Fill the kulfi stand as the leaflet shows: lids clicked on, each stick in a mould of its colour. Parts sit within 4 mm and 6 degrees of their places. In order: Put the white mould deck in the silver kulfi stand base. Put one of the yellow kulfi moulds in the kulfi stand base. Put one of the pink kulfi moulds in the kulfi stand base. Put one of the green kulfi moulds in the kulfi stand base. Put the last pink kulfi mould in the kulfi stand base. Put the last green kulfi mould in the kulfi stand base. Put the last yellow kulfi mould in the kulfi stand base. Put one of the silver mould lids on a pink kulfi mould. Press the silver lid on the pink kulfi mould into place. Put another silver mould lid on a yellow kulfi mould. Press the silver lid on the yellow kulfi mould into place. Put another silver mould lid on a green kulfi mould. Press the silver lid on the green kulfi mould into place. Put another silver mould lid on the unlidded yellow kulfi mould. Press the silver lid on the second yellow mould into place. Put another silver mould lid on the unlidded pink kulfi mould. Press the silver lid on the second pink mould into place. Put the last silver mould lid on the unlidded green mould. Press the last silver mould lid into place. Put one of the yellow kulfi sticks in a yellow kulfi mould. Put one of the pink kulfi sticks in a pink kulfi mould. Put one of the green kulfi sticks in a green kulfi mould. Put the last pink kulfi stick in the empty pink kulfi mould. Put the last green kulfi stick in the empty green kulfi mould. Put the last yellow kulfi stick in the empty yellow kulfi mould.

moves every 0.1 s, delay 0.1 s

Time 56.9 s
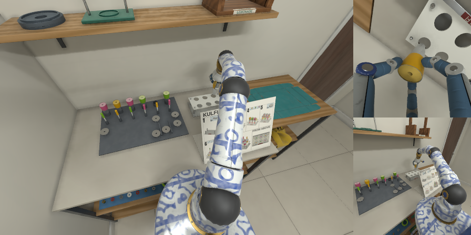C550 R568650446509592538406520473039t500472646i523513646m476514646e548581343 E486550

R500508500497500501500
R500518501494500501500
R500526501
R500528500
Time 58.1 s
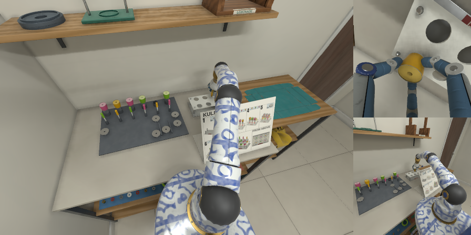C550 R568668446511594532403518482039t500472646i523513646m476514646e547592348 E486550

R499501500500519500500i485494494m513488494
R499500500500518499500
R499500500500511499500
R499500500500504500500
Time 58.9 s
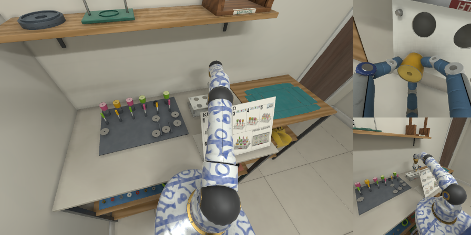C550 R568668447520594527402518512039t500472646i523512646m476514646e542596350 E486550

Rt500499500i501500500m499500500
R500499500t500499500i501501500m499501500
Rt500499500i501501500m498501500
Rt500498500i502501500m498501500
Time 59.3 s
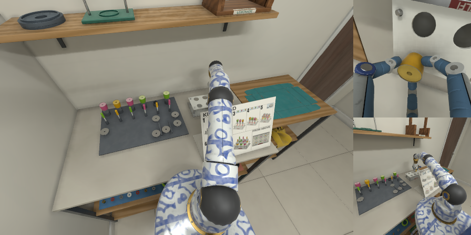C550 R568668447520594527402518512042t500470646i525512646m475515646e542596350 E486550

Rt500495500i505504500m495502500
Rt500495500i505504500
hold
R500497500t500498500i502502500m498501500
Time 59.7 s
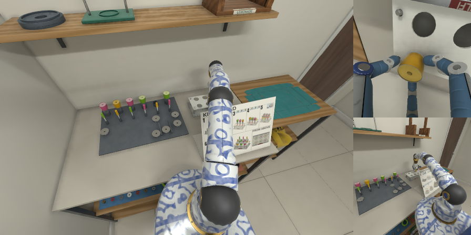C550 R568668447520594527402518512051t500466646i529516646m471517646e542596350 E486550

R500486500t500493500i506504500m494504500
R498474500t500490500i509506500m491505500
R484471497500501503500t500492500
R467476494500502506500
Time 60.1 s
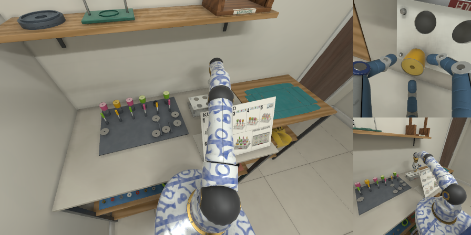C550 R567662447520594527402518512064t500459646i534520646m466520646e541594350 E486550

R454484492500502507500
R448493491501502507500
R447498491501502508500
R446498491500502508500
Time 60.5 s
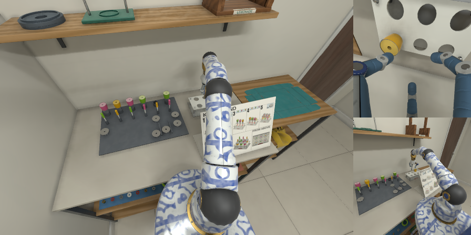C550 R549656444512595528402508515074t500455646i539523646m461522646e535583346 E486550

R446498491500502508500
R445498491500502508500
R446497491500502508500
R447497491500503508500
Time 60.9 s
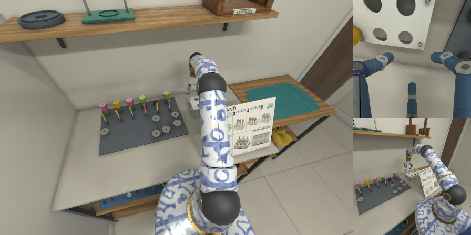C550 R525655440502596529402497519074t500455646i539523646m461522646e527576343 E486550

R446497491500503508500e480494495
R447498491500502508500e481496495
R446498491500502508500e482498496
R446498491500502508500e483499496
